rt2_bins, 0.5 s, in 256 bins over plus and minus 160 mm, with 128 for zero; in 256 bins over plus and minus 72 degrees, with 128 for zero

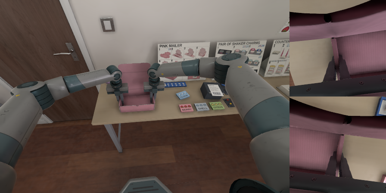R 661 -111 15, 0 1 -100, 0 -100 -1, 9. L 661 114 16, 1 -1 -100, 0 -100 1, 10. Base. Head -5 48. Camera 129 -8 658, 67 -6 -74, -9 -100 0

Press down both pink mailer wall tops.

0 128 129 145 128 128 128 212 128 125 146 128 128 128 215 128 128 128 128 128
